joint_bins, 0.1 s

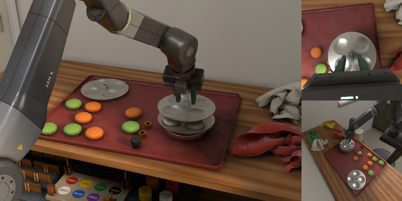R joints -65 46 71 13 39 -28, 368 580 120, 4 42 -91, 100 -10 0, 36. Torso joints 474. Base. Camera 502 -521 702, -19 86 -47, 98 21 -1

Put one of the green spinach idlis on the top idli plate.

127 120 140 126 126 130 110 128 128 128 128
